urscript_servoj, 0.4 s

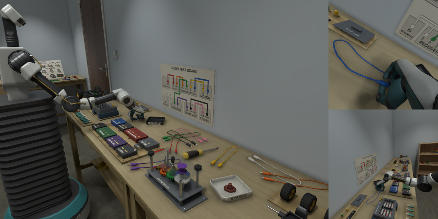R joints 34 19 67 31 -64 -6, 613 -340 -3, 0 21 -98, 100 0 0, 8, tips 17 30 107, 18 64 108, 6 44 74, -10 40 66, -22 39 60. Torso joints 341. Base. Camera -61 -1627 533, 55 78 -31, 81 -58 -3
servoj([0.6010, 0.3234, 1.1616, 0.5471, -1.1228, -0.1020])
rq_move(233)
set_thumb([0.017, 0.030, 0.107])
set_index([0.018, 0.064, 0.108])
set_middle([0.006, 0.044, 0.074])
set_ring([-0.010, 0.040, 0.066])
set_little([-0.022, 0.039, 0.060])
set_torso([0.341])
set_base([0.000, 0.000, 0.0000])

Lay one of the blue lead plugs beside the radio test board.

servoj([0.5995, 0.3214, 1.1523, 0.5482, -1.1150, -0.1072])
rq_move(255)
set_thumb([0.017, 0.035, 0.107])
set_index([0.019, 0.056, 0.108])
set_little([-0.021, 0.039, 0.060])
set_base([0.000, 0.000, 0.0001])
